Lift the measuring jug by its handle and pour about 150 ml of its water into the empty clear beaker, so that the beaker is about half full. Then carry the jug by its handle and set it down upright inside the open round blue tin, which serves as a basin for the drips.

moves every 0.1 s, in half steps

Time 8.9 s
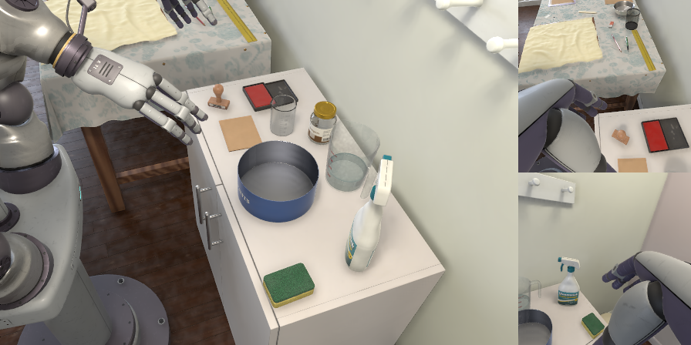C549 R470623390541588524579479443106t516488636i528615637m505616638r482616634 L472642498553585495551463423106t517512636i528385637m506384638r482384634

hold
R502502501
R505506504501498503500
R508516512502496505500
R516526520506492507500
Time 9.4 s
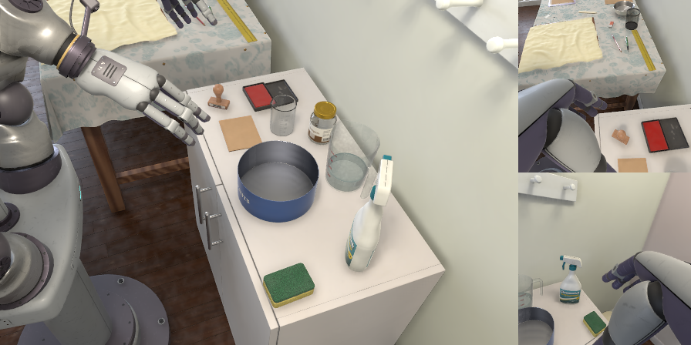C549 R471625392539589525581481444106t516488636i528615637m506616638r482616634 L472642498553585495551463423106t517512636i528385637m505384638r482384634

R522536526509490510500
R526546530514488514500
R530552536517486516500
R532556537519484517500
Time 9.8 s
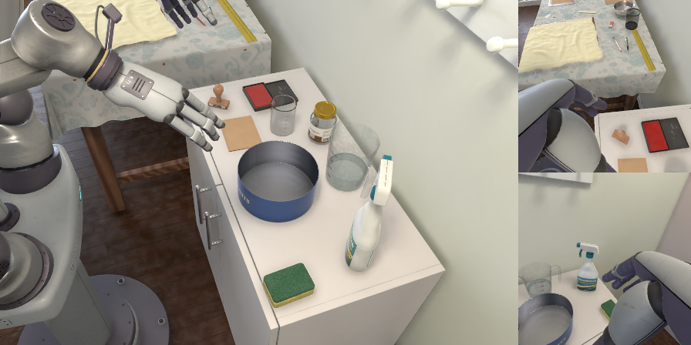C549 R477634399527589537587494450106t516488636i528615637m505616638r482616634 L472642498553585495551463423106t517512636i528385637m505384638r482384634

R534558538523484518500
R539558538527484518500
R541556537532486516500
R542550530536488513500
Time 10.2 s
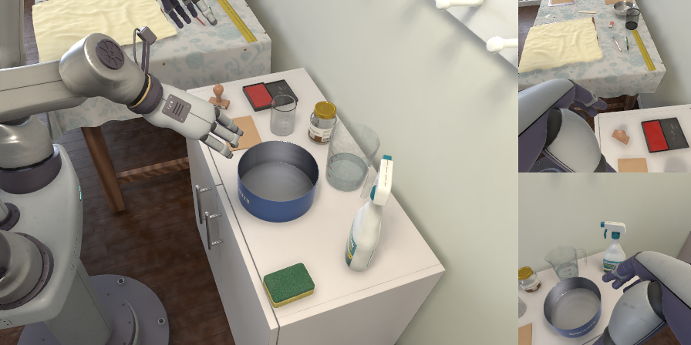C549 R484647408510582556591514462106t516488636i528615637m506616638r482616634 L472642498553585495551463423106t517512636i528385637m505384638r482384634

R545542523540490512500
R548534514542492509500
R552526504543496505500
R550518495542498502500
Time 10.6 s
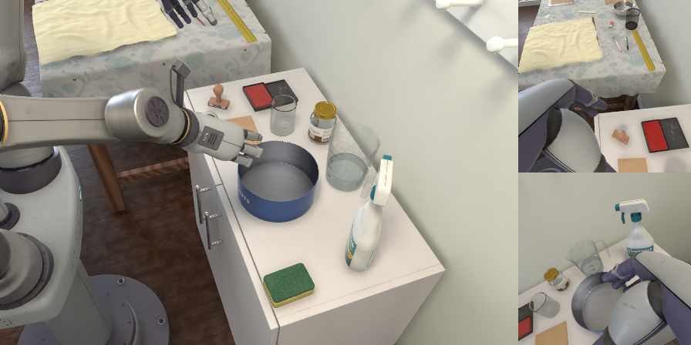C549 R494654412501562579592530475106t516488636i528615637m505616638r482616634 L472642498553585495551463423106t517512636i528385637m506384638r482384634

R552510485541502500500
R552502474538504496500
R548498468535506495500
R542496466531508493500
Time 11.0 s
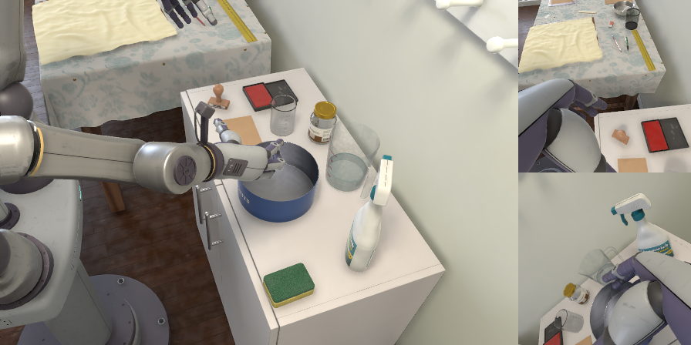C549 R505655408503537593592535483106t516488636i528615637m506616638r482616634 L472642498553585495551463423106t517512636i528385637m505384638r482384634

R537496463526510494500
R529496467522508494500
R522496472518506494500
R515498480510504496500
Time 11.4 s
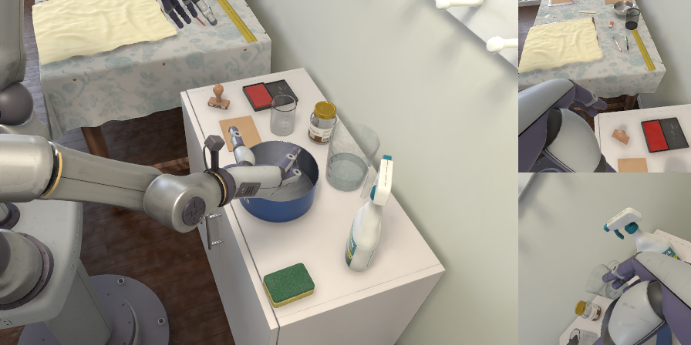C549 R512653401510520598593533484106t516488636i528615637m506616638r482616634 L472642498553585495551463423106t517512636i528385637m505384638r482384634

R508500490505504498500
hold
R500500500
hold
hold
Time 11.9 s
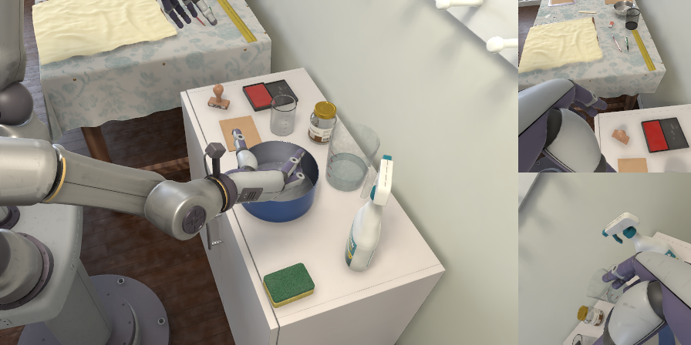C549 R513653400512517598593532483106t516488636i528615637m506616638r482616634 L472642498553585495551463423106t517512636i528385637m506384638r482384634

R506502502501502498500t500504501i500496501m500496500r500496500
R514504504502506494500t500509501i499491501m500491500r501491500
R527510507502514490500t500511501i499487501m500488500r501488500
R537514511501520487500t500513500i499489500m500488500r501488500
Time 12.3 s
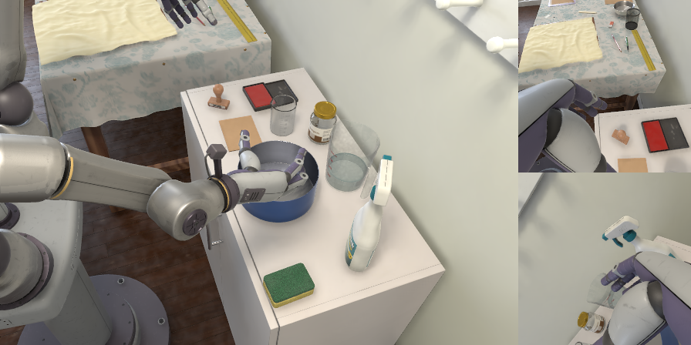C549 R516654401517516597593529479094t517496637i528606639m505608638r483608634 L472642498553585495551463423106t517512636i528385637m505384638r482384634

R544520514502524486500t500511500i499490500m500488500r501488500
R550524514502528486500t500511500i499491500m500488500r501489500
R553528513500532485500t500512500i499490500m500488500r501489500
R550530514497534486500t500512500i499491500m500488500r501488500
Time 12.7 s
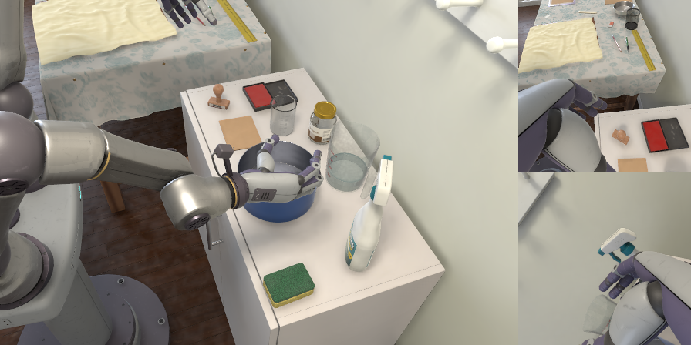C549 R528659403538512592590518460067t517510637i526593639m505593638r484593634 L472642498553585495551463423106t517512636i528385637m506384638r482384634

R548532515496534490500t500510500i499491500m500488500r501488500
R547534517495534491500t500509500i499490500m500488500r501488500
R545536517494534493500t500509500i499488499m500488500r501488500
R541534515493534497500t500509500i499486499m500489500r501489500
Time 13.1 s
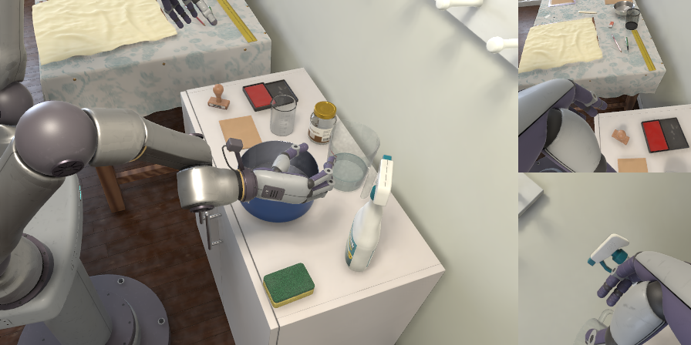C549 R539666406560512579578510439041t517522637i525581638m506578638r486578634 L472642498553585495551463423106t517512636i528385637m506384638r482384634

R540536514492534499500t500510500i499493500m500495500r501494500
R539536516489534500500t500504500i500495500m500497500r500497500
R536538517488534502500t500504500i500497500
R532536516490532502500t500503499m500498499
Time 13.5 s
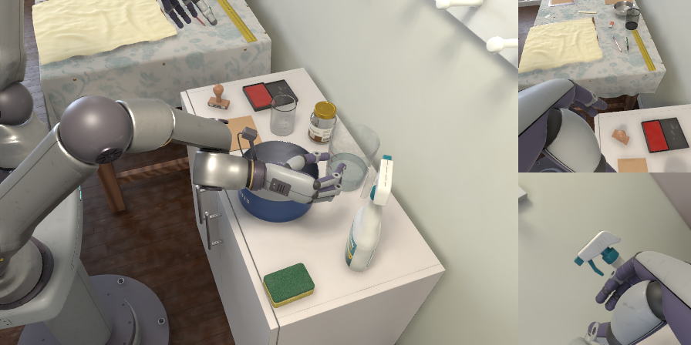C549 R548674409578517560560505420026t517530637i524572638m505572638r486572634 L472642498553585495551463423106t517512636i528385637m506384638r482384634

R529536514490530504500t500509498i500494499m500497499
R523532512491528505500t500501500i500499500m500499500
R516522509494520504500i500501500
R510514506495512502500
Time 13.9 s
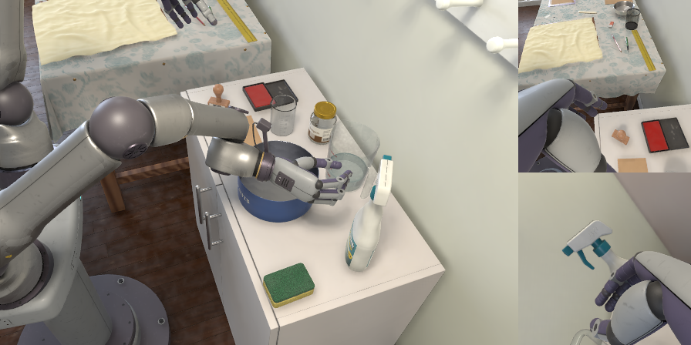C549 R553681411588523542543501410020t517534637i524569638m505570638r486572634 L472642498553585495551463423106t517512636i528385637m506384638r482384634

R506506502497506501500m500501500
hold
hold
hold
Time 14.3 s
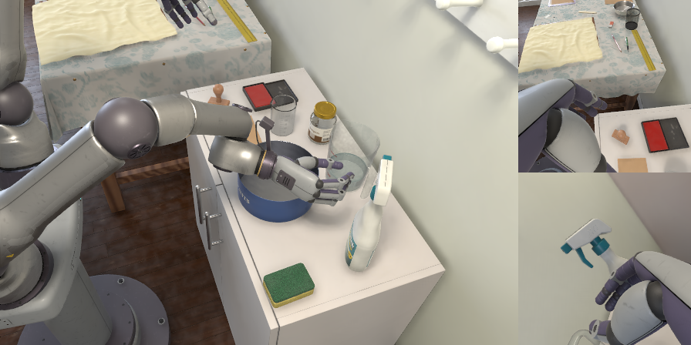C549 R554682411589524540541500409022t517532637i524571638m505571638r486572634 L472642498553585495551463423106t517512636i528385637m505384638r482384634

R507506503
R517512507
R528522512
R538528518
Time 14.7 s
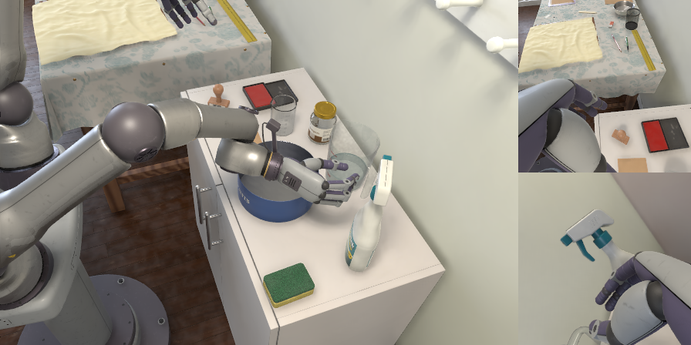C549 R558684412589524540541500409022t517532637i524571638m506571638r486572634 L472642498553585495551463423106t517512636i528385637m506384638r482384634

R545534521
R545532521
R542528519
R536522517
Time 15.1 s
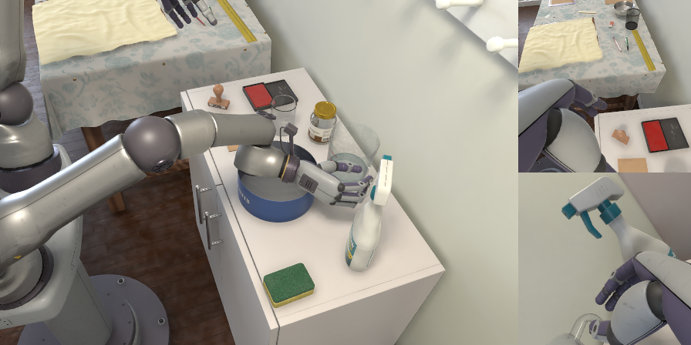C549 R568692417589524540541500409022t517532637i524571638m506571638r486572634 L472642498553585495551463423106t517512636i528385637m505384638r482384634

R531514515
R525508513
R521506511
R518506508
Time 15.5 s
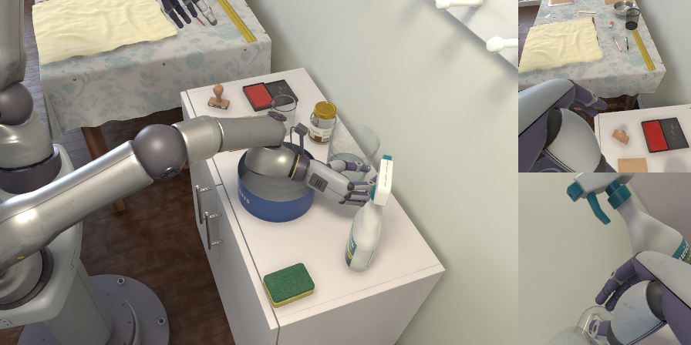C549 R574694420589524540541500409022t517532637i524571638m506571638r486572634 L472642498553585495551463423106t517512636i528385637m505384638r482384634

R511502505
hold
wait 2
Rt500506500i500496500m500495500r501494500
hold
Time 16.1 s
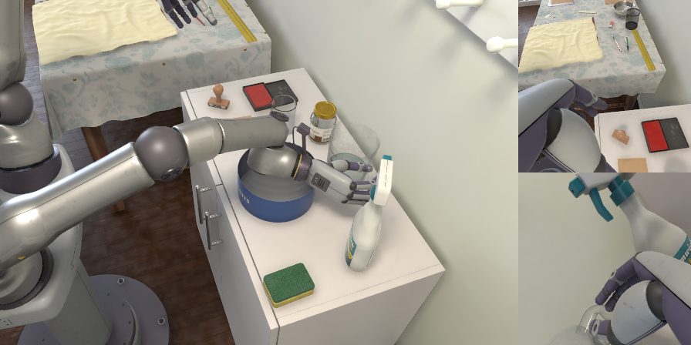C549 R575694420589524540541500409021t517533637i524570638m505570638r486571634 L472642498553585495551463423106t517512636i528385637m506384638r482384634

Ri500495500m500495500r501494500
Rt500505500i500495500m500495500r501494500
Rt500505500i500495500m500495500r501494500
Rt500505500i500495500m500500499r501494500
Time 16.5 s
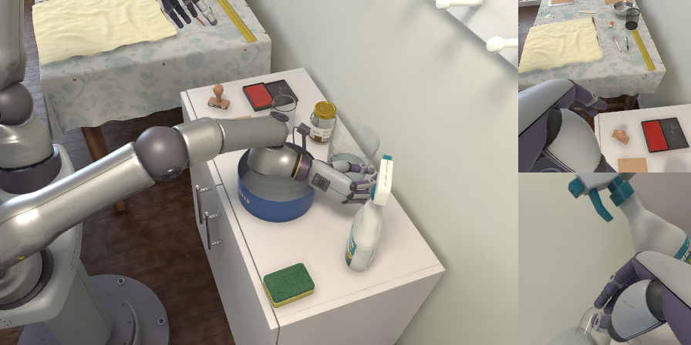C549 R575694420589524540541500409007t517540637i524563638m505564638r487562635 L472642498553585495551463423106t517512636i528385637m505384638r482384634

Rt500505500i500495500m500501500r500500499
Rt500506498i500497499m500497499r500497499
Rt502517493i499492496m500493498r500495498
Rt503526488i499486493m500491496r500495498
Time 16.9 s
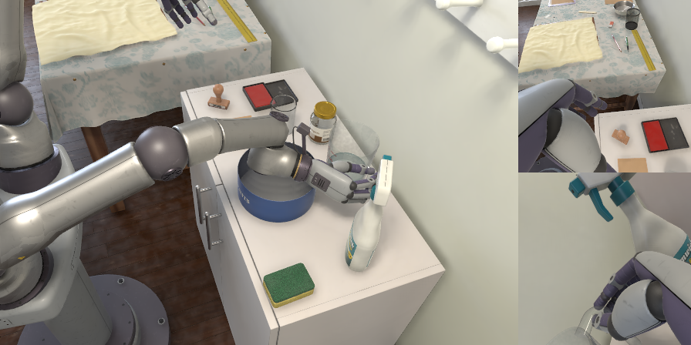C549 R575694420589524540541500409004t517542637i523562638m506563638r487561634 L472642498553585495551463423106t517512636i528385637m506384638r482384634

Rt503528487i499485493m500491496r500494498
hold
hold
R500494500t504527488
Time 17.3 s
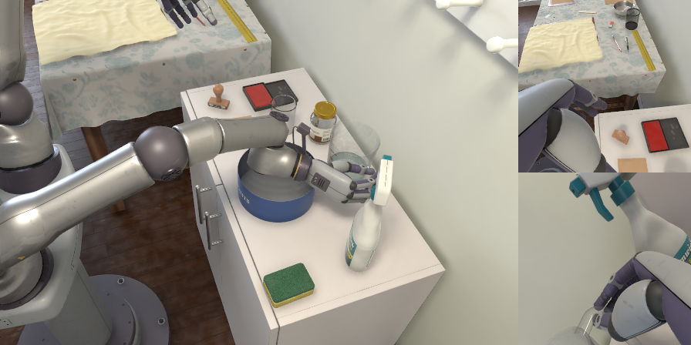C549 R575694420588524540541499409003t516543636i523561637m505562637r487561634 L472642498553585495551463423106t517512636i528385637m506384638r482384634

R497486501
R497476503
R496466505
R491460511
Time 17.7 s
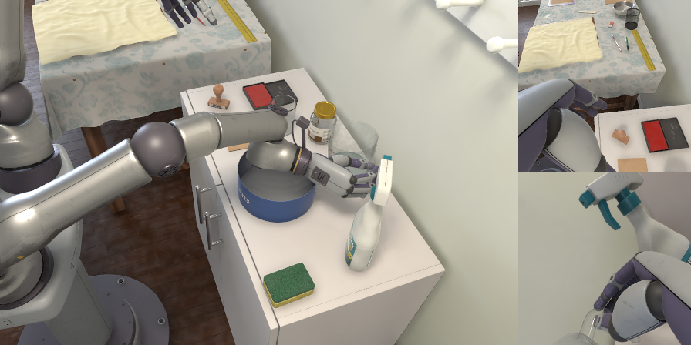C549 R574689421589524539541499409003t514542636i523560637m506563638r487564635 L472642498553585495551463423106t517512636i528385637m505384638r482384634

R488454519t506528488i499488496r501491496
R486446524
R482440527
R479438530500498500500
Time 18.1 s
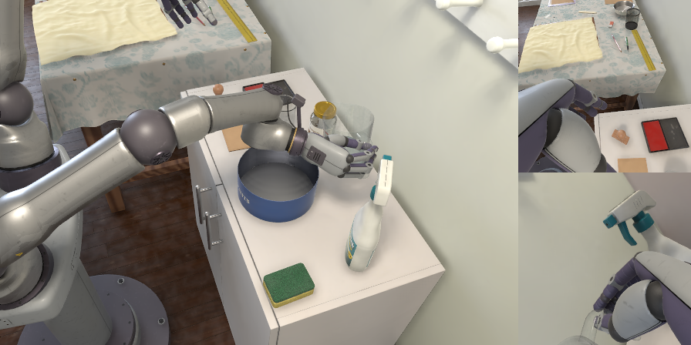C549 R570677426589524539541499409003t514541637i523559637m506563638r487564635 L472642498553585495551463423106t517512636i528385637m506384638r482384634

R478438532496494498500t508529487i499490495r501491496
R479444530491492496500
R480452528485490494500
R482462523485490494500t509529488
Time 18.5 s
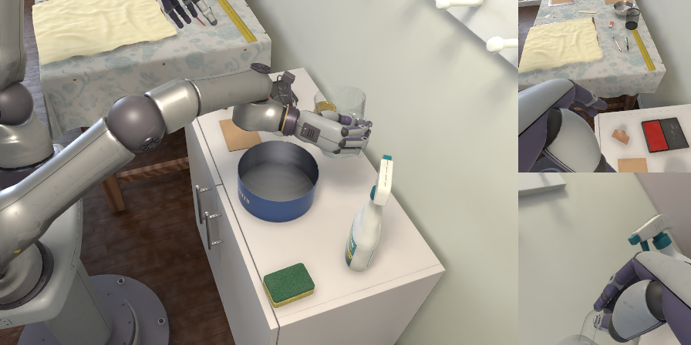C549 R566666433587525543546488412003t514542637i523559637m506562638r487564635 L472642498553585495551463423106t517512636i528385637m506384638r482384634

R484468517485490494500
R484472517486490492500
R484472517484490491500
R487476516483490493500
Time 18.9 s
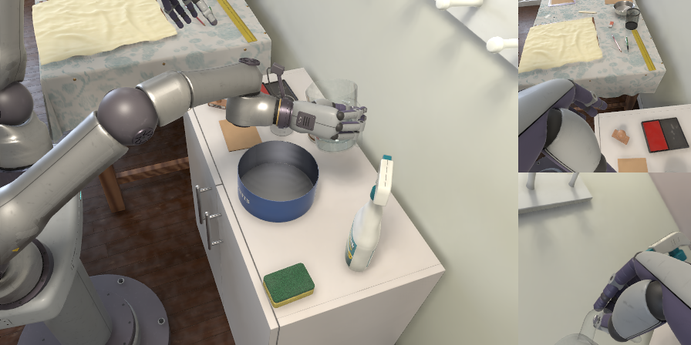C549 R562660437585526546552474418003t515542637i523559637m505562637r487563634 L472642498553585495551463423106t517512636i528385637m505384638r482384634

R487476516485490494500
R486478518485490494500
R483480519483492493500t510529487i499490496r500493497
R483484519484492491500
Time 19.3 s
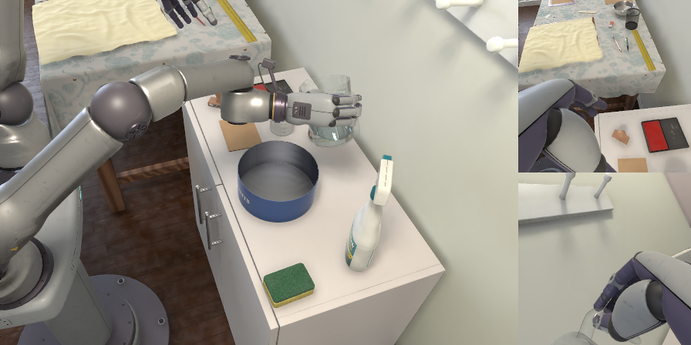C549 R559656441583528548555460427003t515542637i523560637m506562637r487562634 L472642498553585495551463423106t517512636i528385637m506384638r482384634

R483484521484494491500
R484488524484494491500
R481490525482496490500
R481496525482496490500
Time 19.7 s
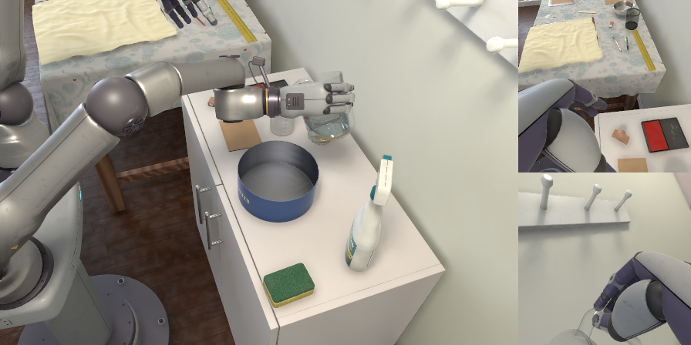C549 R555654446584528547555447435002t516542637i523560637m505562637r487561633 L472642498553585495551463423106t517512636i528385637m506384638r482384634

R480496528482496490500
R481500529482498490500
R481504531485500489500
R482506527487500490500
